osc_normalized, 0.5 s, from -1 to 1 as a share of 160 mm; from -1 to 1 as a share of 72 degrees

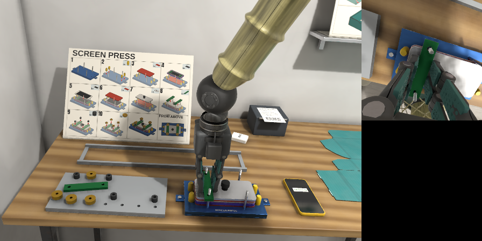R 645 -134 64, -2 -1 -100, -48 -88 2, 21. Base. Camera 172 249 533, 76 -47 -46, -50 -87 7

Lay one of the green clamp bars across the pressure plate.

[-0.001, -0.001, -0.033, 0.009, -0.004, 0.000, 0.81, 0.000, 0.000, 0.000]
